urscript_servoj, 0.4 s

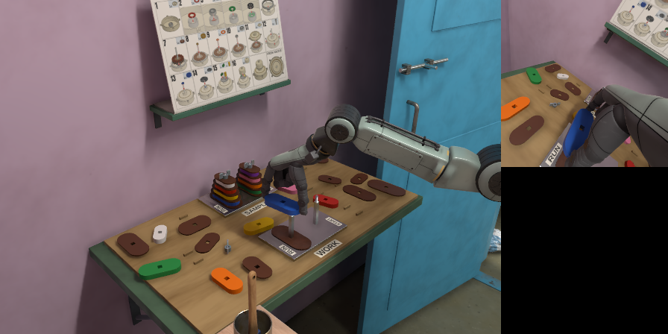R joints -40 13 97 -10 -72 25, 539 378 159, -2 11 -99, 96 29 1, 69, tips 19 -4 149, 19 115 151, 8 53 77, -14 51 67. Torso joints 829. Base. Camera -264 983 777, 75 -47 -46, -54 -84 -2
servoj([-0.7028, 0.2226, 1.6878, -0.1676, -1.2641, 0.4396])
rq_move(102)
set_thumb([0.019, -0.004, 0.149])
set_index([0.019, 0.115, 0.151])
set_middle([0.008, 0.053, 0.077])
set_ring([-0.014, 0.051, 0.067])
set_torso([0.829])
set_base([0.000, 0.000, 0.0000])

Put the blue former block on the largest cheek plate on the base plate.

servoj([-0.6736, 0.1829, 1.7070, -0.2364, -1.2678, 0.5375])
rq_move(136)
set_thumb([0.020, 0.020, 0.152])
set_index([0.020, 0.093, 0.153])
